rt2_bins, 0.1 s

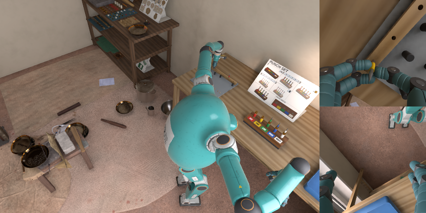R 277 -403 239, 0 0 -100, 0 100 0, 126, tips 0 -75 146, 12 74 147, -12 74 147. L 296 789 43, 2 5 -100, -37 -93 -6, 0, tips 0 9 129, 12 -10 131, -12 -3 128. Base. Camera -325 -768 1306, 5 66 -75, 100 -8 0

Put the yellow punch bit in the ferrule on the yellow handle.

0 128 128 128 128 128 128 0 128 128 128 128 128 128 128 128 128 128 128 133 128 128 128 255 128 128 128 128 128 128 128 128 128 128 128 128
